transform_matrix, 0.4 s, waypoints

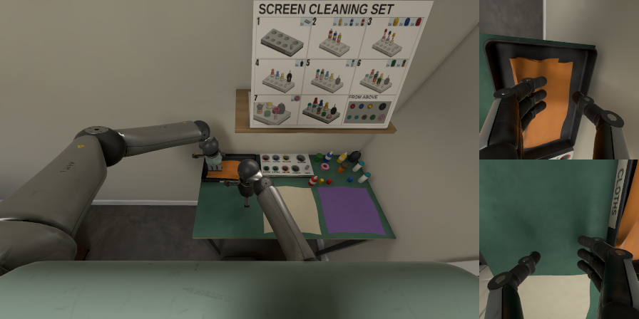R 445 -30 47, 0 0 -100, 100 -1 0, 60, tips 0 -40 145, 23 38 146, 0 38 147, -23 37 146. L 631 121 58, 30 0 -95, 95 0 30, 40, tips 0 30 145, 23 -28 147, 0 -28 147, -23 -28 147. Base. Head 0 54. Camera 128 1 787, 58 0 -81, 0 -100 0
right matrix: 0.007 1.000 0.001 0.445 1.000 -0.007 0.001 -0.030 0.001 0.001 -1.000 0.047; gripper: 0.060; thumb: 0.000 -0.040 0.145; index: 0.023 0.038 0.146; middle: 0.000 0.038 0.147; ring: -0.023 0.037 0.146
left matrix: 0.004 0.953 0.304 0.631 1.000 -0.003 -0.003 0.121 -0.002 0.304 -0.953 0.058; gripper: 0.040; thumb: 0.000 0.030 0.145; index: 0.023 -0.028 0.147; middle: 0.000 -0.028 0.147; ring: -0.023 -0.028 0.147
base: 0.000 0.000 0.000
head: 0.001 0.948

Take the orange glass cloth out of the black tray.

right matrix: 0.007 1.000 0.000 0.445 1.000 -0.007 0.002 -0.029 0.002 0.000 -1.000 0.046; ring: -0.023 0.038 0.146
left matrix: 0.004 0.953 0.304 0.629 1.000 -0.003 -0.005 0.104 -0.004 0.304 -0.953 0.058; index: 0.023 -0.029 0.147; middle: 0.000 -0.029 0.146
base: 0.002 0.017 0.000
